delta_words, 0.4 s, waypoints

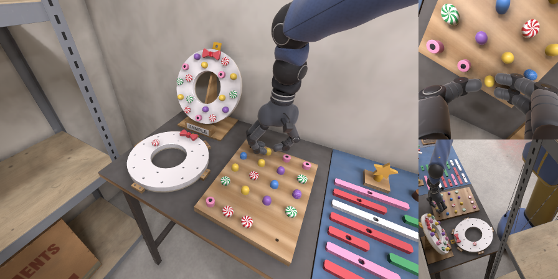R 192 429 482, 0 100 0, -100 0 1, 23, tips 0 -23 159, 15 22 161, -15 22 160. Base. Camera 1263, 0 62 78, 100 1 0

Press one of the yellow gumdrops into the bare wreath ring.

R down 10 tipaway 0 close 1t500500500i500501500m500500500 B500501500
